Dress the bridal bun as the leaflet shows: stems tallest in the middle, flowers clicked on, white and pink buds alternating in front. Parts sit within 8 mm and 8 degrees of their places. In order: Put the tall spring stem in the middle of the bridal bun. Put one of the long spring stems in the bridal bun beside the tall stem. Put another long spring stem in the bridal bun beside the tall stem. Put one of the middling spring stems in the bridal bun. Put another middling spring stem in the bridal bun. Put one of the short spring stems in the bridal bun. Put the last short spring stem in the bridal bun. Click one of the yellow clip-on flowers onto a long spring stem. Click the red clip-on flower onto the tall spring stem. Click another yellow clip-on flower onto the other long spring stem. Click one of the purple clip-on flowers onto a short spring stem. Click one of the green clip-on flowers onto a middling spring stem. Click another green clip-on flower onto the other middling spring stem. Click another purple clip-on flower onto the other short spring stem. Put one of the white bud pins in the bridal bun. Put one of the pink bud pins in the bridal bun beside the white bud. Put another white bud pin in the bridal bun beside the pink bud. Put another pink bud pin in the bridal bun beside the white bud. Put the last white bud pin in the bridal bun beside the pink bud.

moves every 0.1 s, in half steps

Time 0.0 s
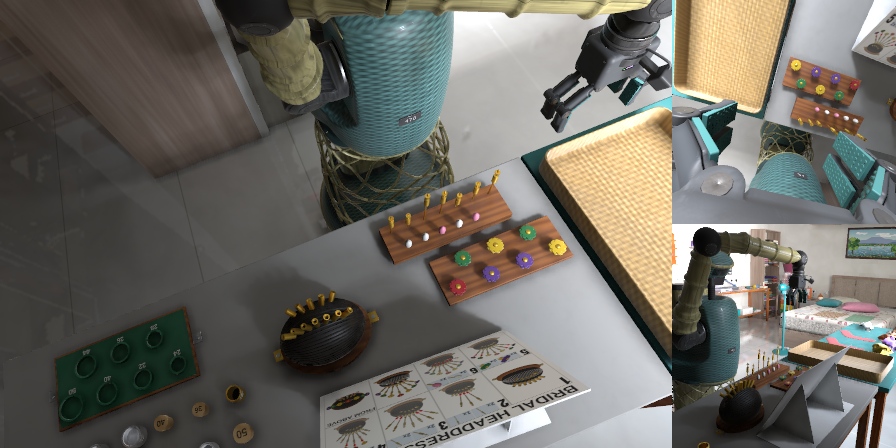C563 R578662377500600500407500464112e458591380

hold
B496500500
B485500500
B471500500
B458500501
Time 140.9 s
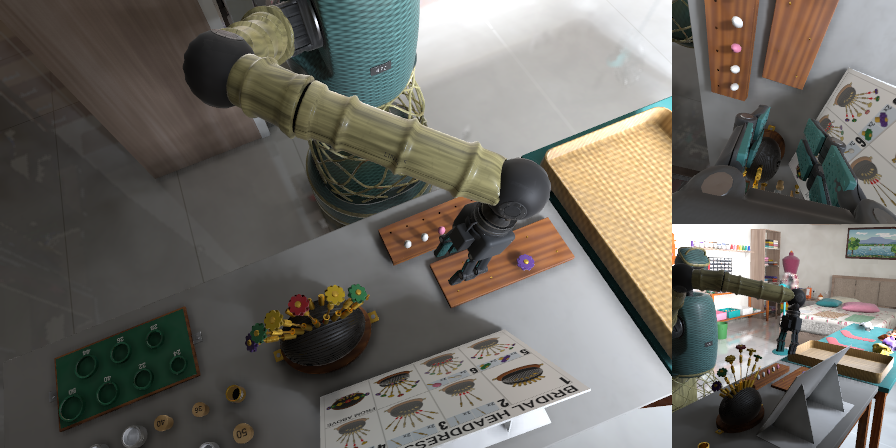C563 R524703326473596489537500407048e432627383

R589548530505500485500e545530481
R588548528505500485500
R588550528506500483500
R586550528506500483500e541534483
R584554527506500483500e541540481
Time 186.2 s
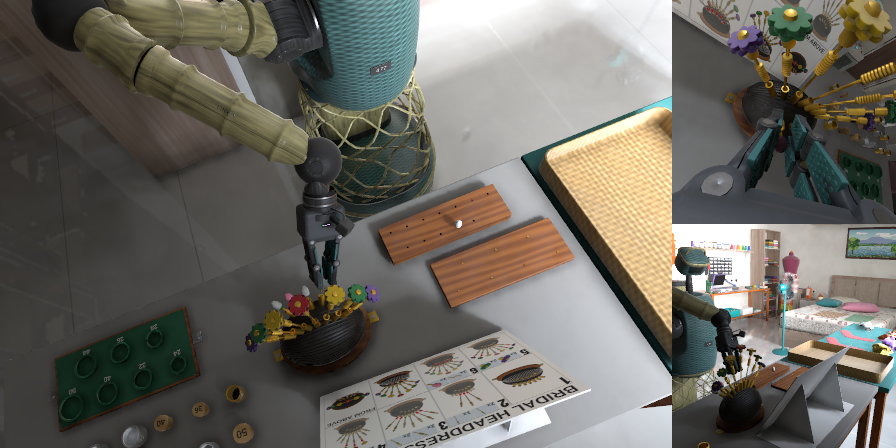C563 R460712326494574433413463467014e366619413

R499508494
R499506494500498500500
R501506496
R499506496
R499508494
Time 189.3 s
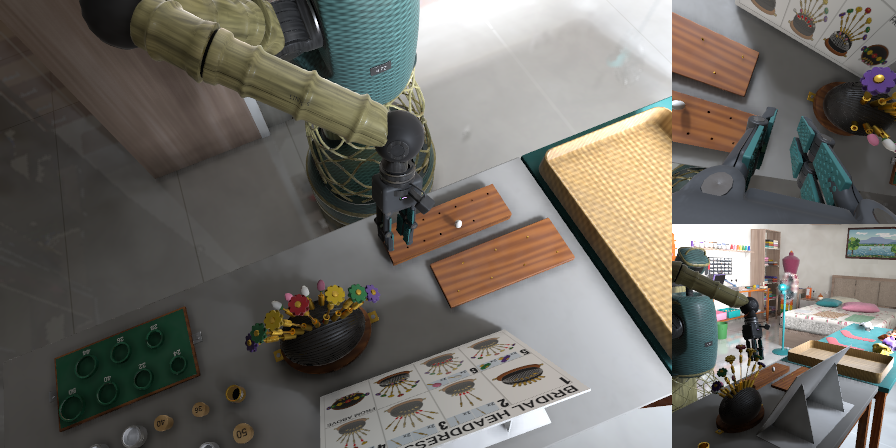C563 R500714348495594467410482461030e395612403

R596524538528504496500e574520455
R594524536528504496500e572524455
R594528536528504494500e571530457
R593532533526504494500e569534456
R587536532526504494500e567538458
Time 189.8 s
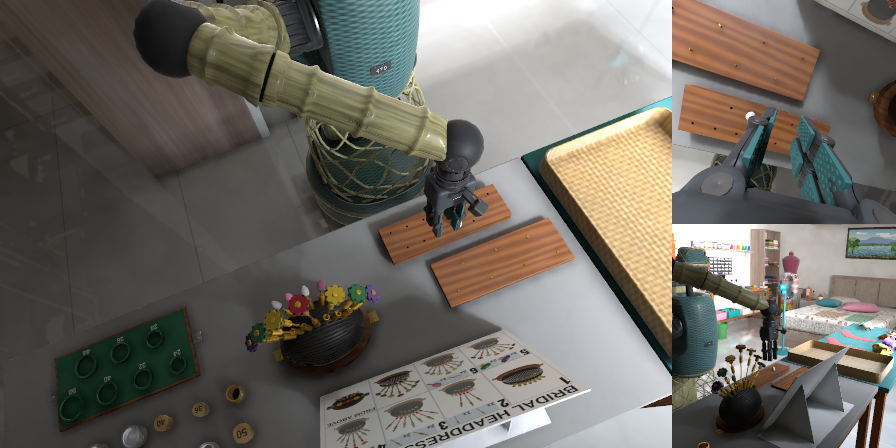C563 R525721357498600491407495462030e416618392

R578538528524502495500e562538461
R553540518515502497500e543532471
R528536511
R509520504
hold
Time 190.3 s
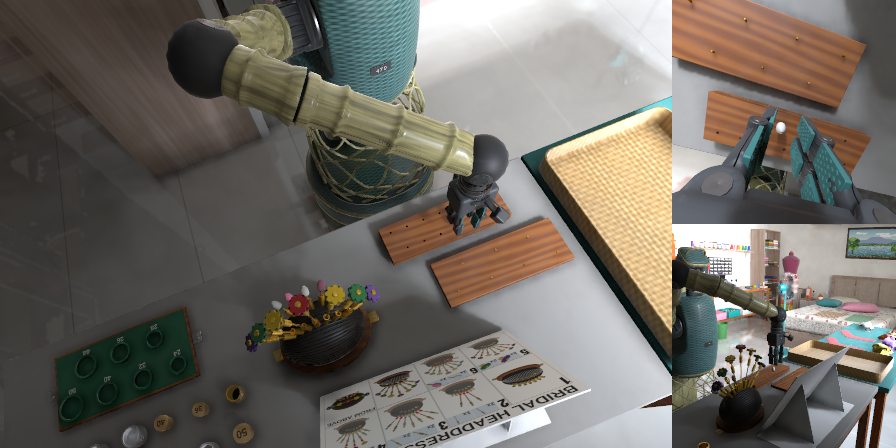C563 R534729361499600500407499464030e427624386

R500500500500500498500
hold
R500504500
R502524498
R502544498
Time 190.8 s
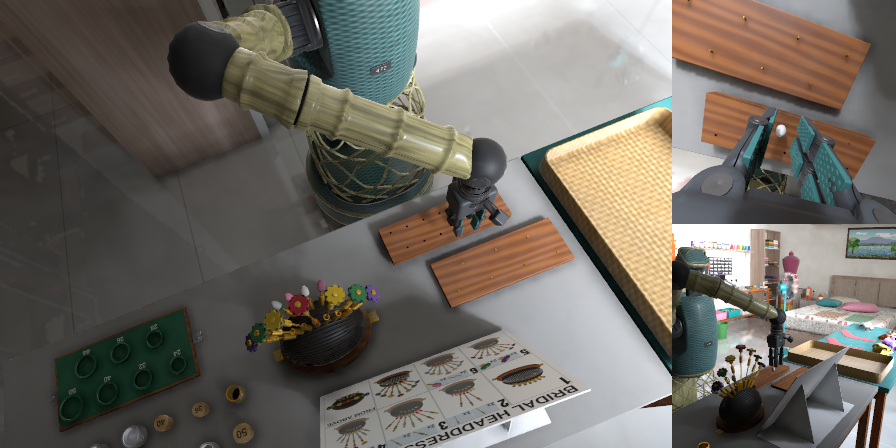C563 R535732360500600500407500464030e427625385

R500552498e510522484
R500544500
R500524500
hold
hold
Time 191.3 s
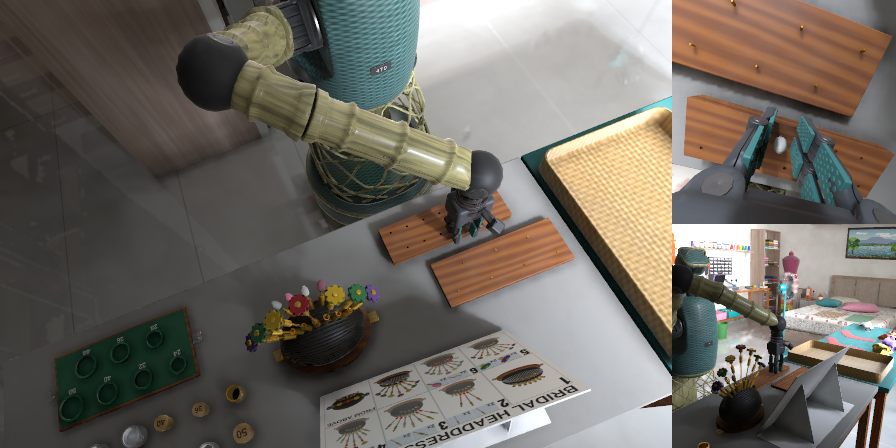C563 R535740360500600500407500464030e429628382

R500500500500500500470
hold
hold
hold
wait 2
R500476502
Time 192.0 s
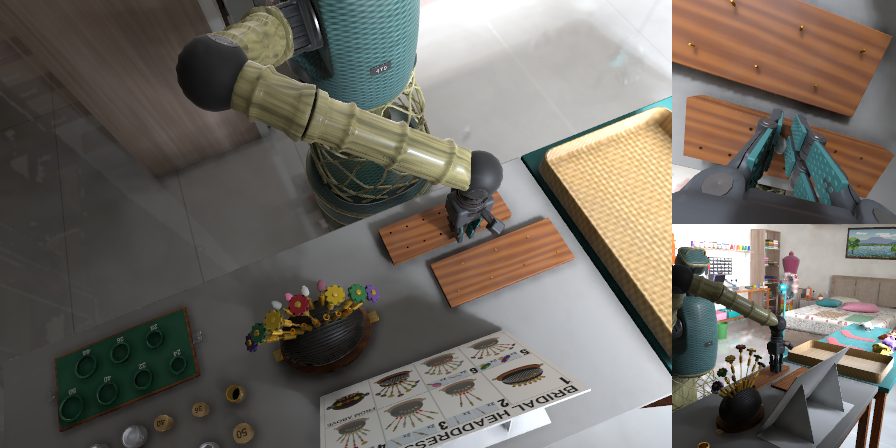C563 R535740360500600500407500464014e429628382

R500452502
R492436498496498501500e483472519
R483432494490496506500e480466526
R462436487481494510500e479454538
R442444483474494515500e476444550
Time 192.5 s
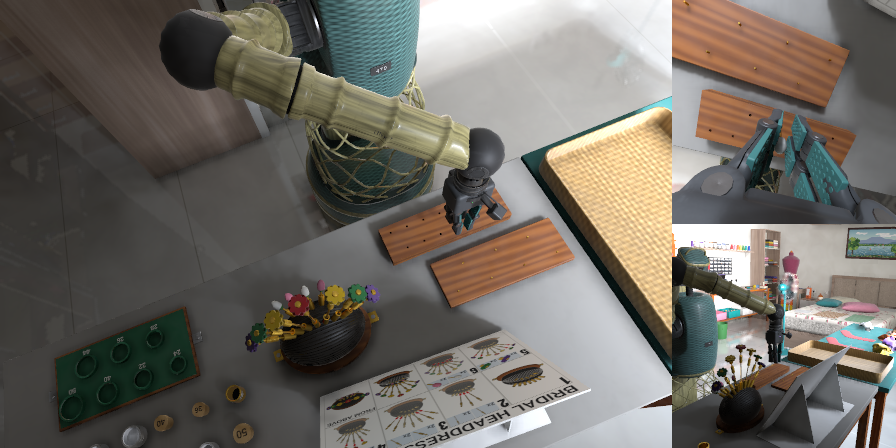C563 R532726359498600495408496462014e424620389

R429454480469492518500e474444552
R422466474469492520500e472450551
R418474471469492520500e473456549
R416480471469492518500e471460545
R417484469469492518500e474464543
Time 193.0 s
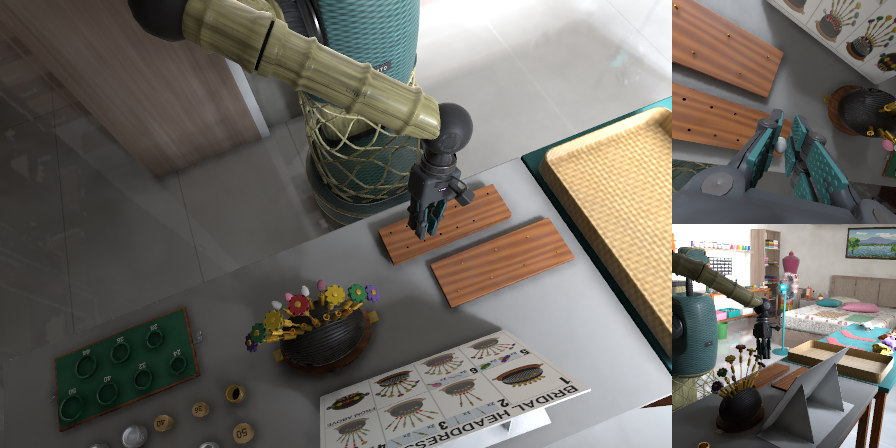C563 R511716352485593467413471459014e416607402

R417486469469492518500e476468542
R417492467469492520500e479474538
R416494465469492520500e482476535
R418498463469492518500e483480529
R421502462469492518500e487486522
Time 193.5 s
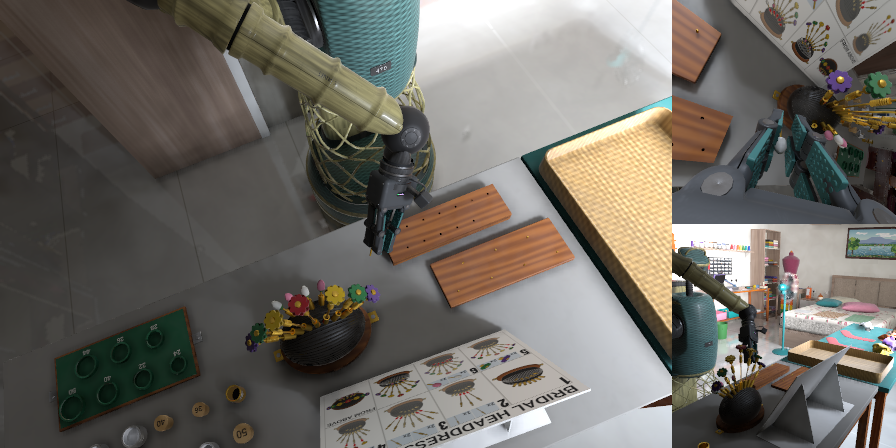C563 R487713342474575439424445465014e409601412

R423510458469492518500e493494511
R431514454472492516500e496500499
R448518458481496512500e499508487
R469522464490498506500e502514482
R486516478
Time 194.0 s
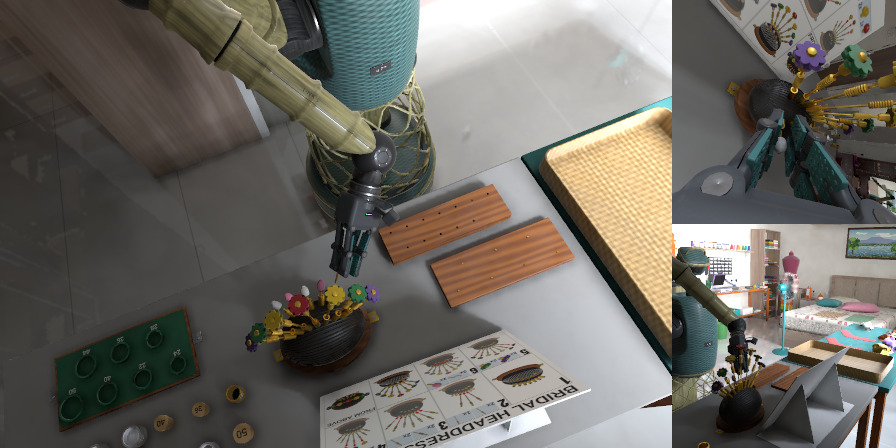C563 R471716332470559425433431473014e407602411

R495506495498500502500
R500500502
hold
hold
hold
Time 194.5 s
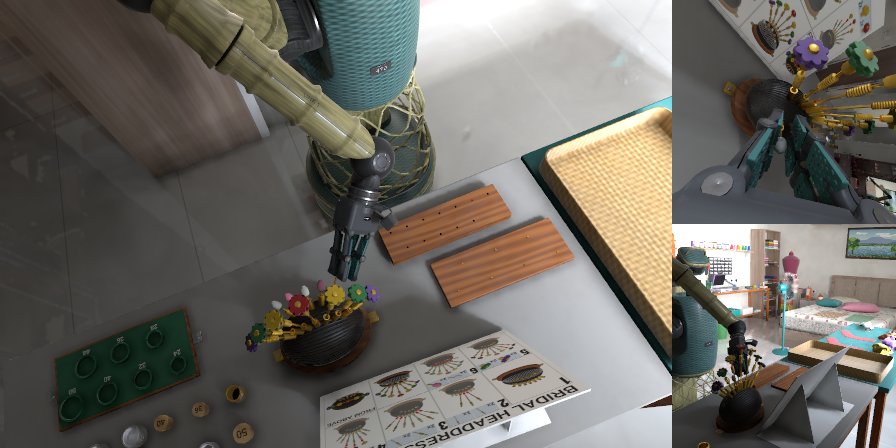C563 R470718330470557424433430474014e407602411

R500500500
R499504496
R497506493
R498506491500498498500
R499504494
R497504493
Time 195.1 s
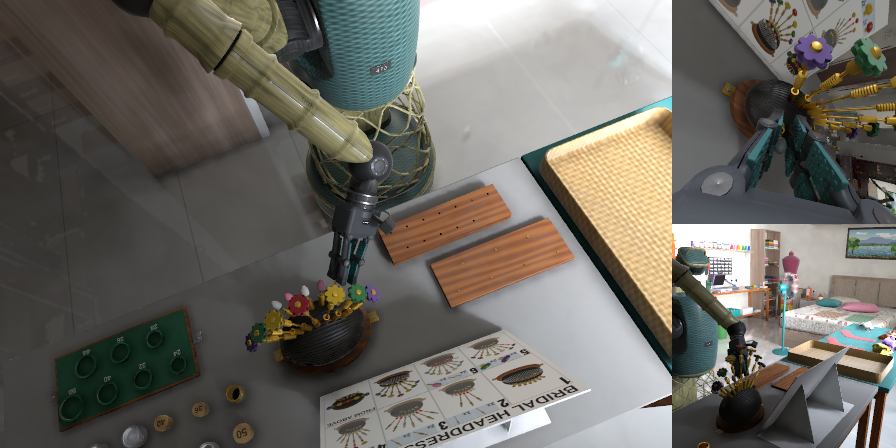C563 R470719329471558424433431473014e407603409

R497504493
R498506491
R498506491
R497504493
R497504493
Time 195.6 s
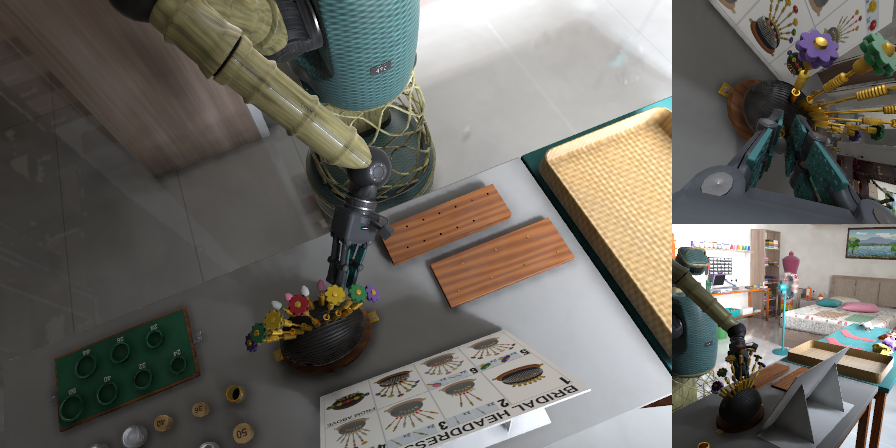C563 R469721327471558424433431473014e407604408

R497506493
hold
R500502498
hold
hold
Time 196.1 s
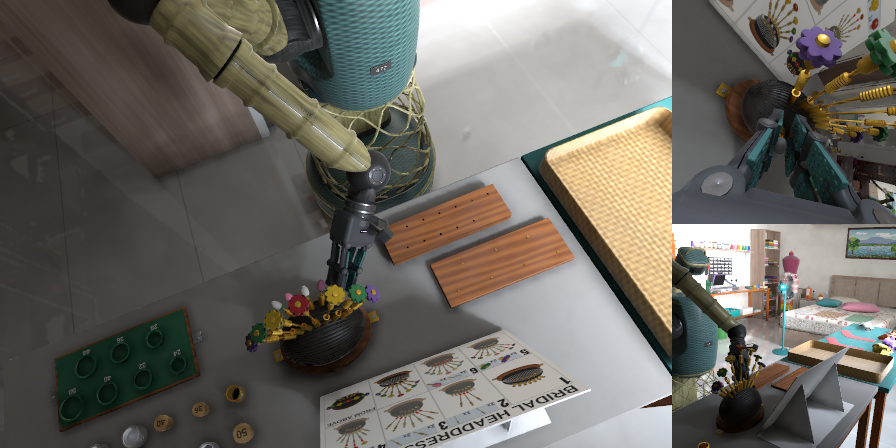C563 R468722325471558424433431473014e407605407

R500500500500500500510
R500500500500500500506
hold
hold
R505490513
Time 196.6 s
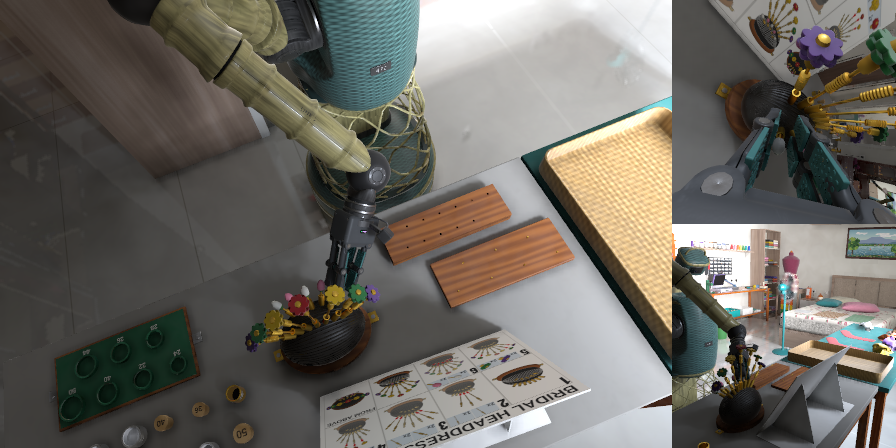C563 R468722325471558424433431473021e407605407

R513476534
R518456547500500500540e496474534
R520438550500500500540e492468545
R517430545500500500540e488466553
R516424538500500500523e486468554
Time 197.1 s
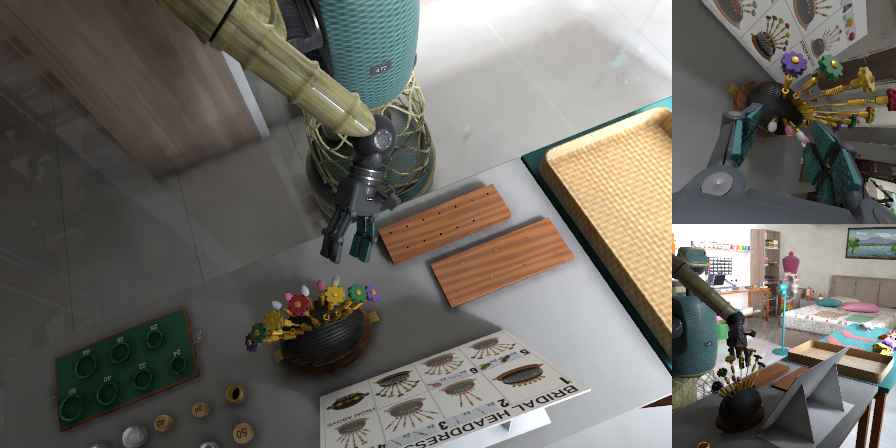C563 R473707337471557423433431473068e405597417

R513428532e485472550
R509438525e486478542
R507458516e491486529
R503482505
hold
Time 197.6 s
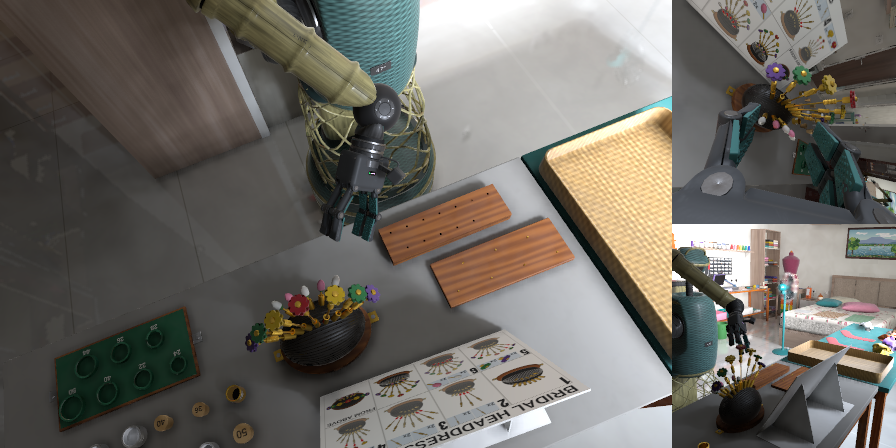C563 R475696342471557423433431473070e402592427

hold
hold
hold
hold
hold
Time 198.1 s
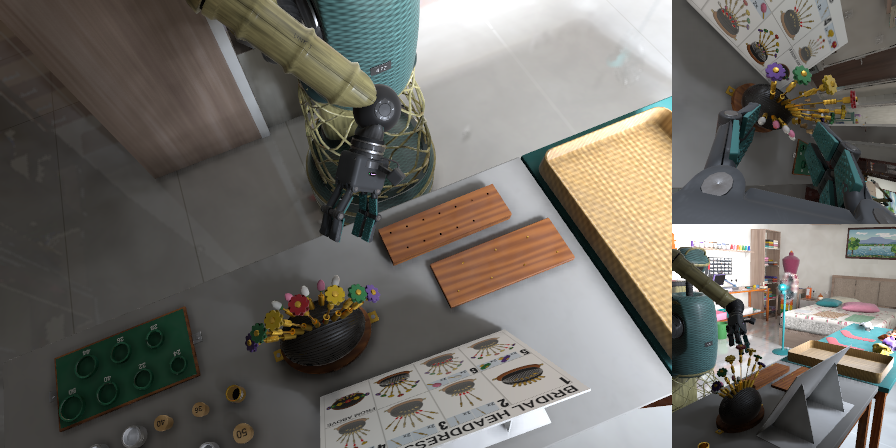C563 R475696342471557423433431473070e402592427

hold
hold
hold
hold
hold
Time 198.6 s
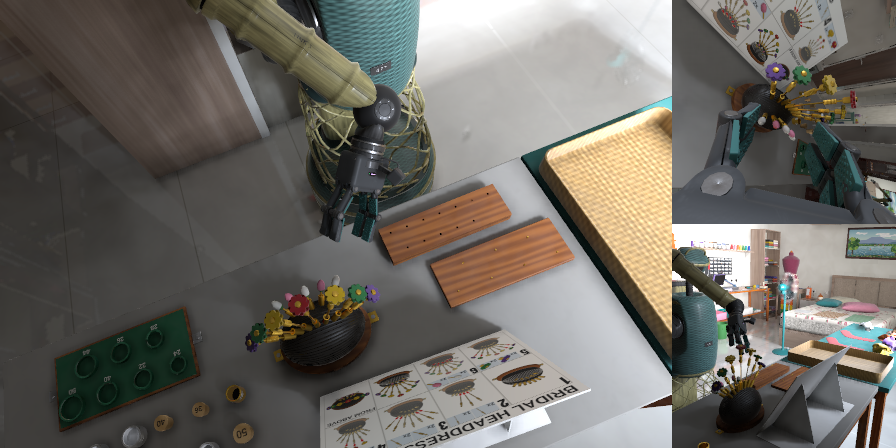C563 R475696342471557423433431473070e402592427

done
